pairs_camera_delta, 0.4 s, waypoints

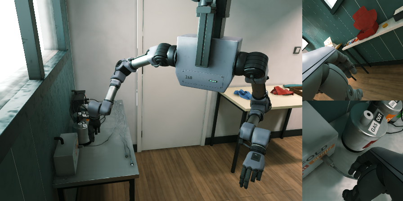R -371 247 1398, 9 99 -5, -38 8 92, 34, tips 15 22 125, 23 72 125, 5 72 125, -11 40 66, -27 38 60. L 400 353 945, -17 98 10, 54 1 84, 34, tips 15 -23 124, 23 -72 125, 5 -72 125, -11 -40 66, -27 -38 60. Base. Camera 878, 3 -92 -38

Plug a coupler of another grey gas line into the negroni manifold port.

R: position x=+95 y=+16 z=-19 rotation rx=+4.9 ry=-24.7 rz=-3.3 grip=-1 thumb thumb_x=+0 thumb_y=-1 thumb_z=+0 index index_x=+0 index_y=+0 index_z=+1 middle middle_x=+0 middle_y=+0 middle_z=+0 ring ring_x=+0 ring_y=+0 ring_z=+0 little little_x=+0 little_y=+0 little_z=-1 | L: position x=+0 y=+0 z=+0 grip=+1 thumb thumb_x=+0 thumb_y=+0 thumb_z=+0 index index_x=+0 index_y=+0 index_z=+0 middle middle_x=+0 middle_y=+0 middle_z=+0 ring ring_x=+0 ring_y=+0 ring_z=+0 little little_x=+0 little_y=+0 little_z=+0 | base forward=+0 left=+0 turn_left=+0.0
